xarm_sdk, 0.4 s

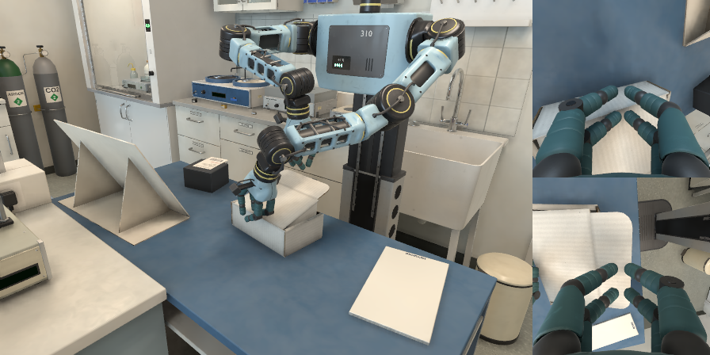R 376 4 1061, -13 0 -99, -98 11 13, 7, tips 19 -12 131, 19 11 131, -19 11 131, -19 -11 131. L 560 -8 970, -8 -42 -91, -17 -89 42, 7, tips 18 11 131, 19 -12 131, -19 -7 129, -19 12 131. Base. Camera 1162 581 1407, -69 -62 -38, -67 74 1
right.set_servo_cartesian([376.1, 4.4, 1060.5, 172.5, -0.6, -96.4])
right.set_gripper_position(52)
right.move_thumb(18.7, -11.6, 131.2)
right.move_index(18.6, 11.5, 130.6)
right.move_middle(-18.6, 11.2, 130.9)
right.move_ring(-18.6, -11.0, 130.9)
left.set_servo_cartesian([560.2, -8.4, 970.0, 154.9, -0.1, -10.7])
left.set_gripper_position(50)
left.move_thumb(18.3, 11.2, 131.0)
left.move_index(18.6, -11.6, 130.7)
left.move_middle(-18.6, -6.9, 128.7)
left.move_ring(-18.6, 11.6, 130.7)
base.move(0.0, 0.0, 0.0)

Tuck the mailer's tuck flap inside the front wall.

right.set_servo_cartesian([346.6, 14.7, 1001.5, 172.0, -0.2, -96.4])
right.set_gripper_position(55)
right.move_thumb(18.7, -11.5, 130.4)
right.move_index(18.6, 11.8, 130.7)
right.move_middle(-18.6, 11.6, 131.0)
right.move_ring(-18.6, -11.4, 131.0)
left.set_servo_cartesian([559.2, -9.6, 966.5, 154.9, -0.1, -10.6])
left.set_gripper_position(49)
left.move_thumb(18.3, 11.3, 131.1)
left.move_index(18.6, -11.9, 130.8)
left.move_middle(-18.6, -15.3, 132.4)
left.move_ring(-18.6, 11.7, 130.6)
base.move(0.1, 0.0, 0.0)
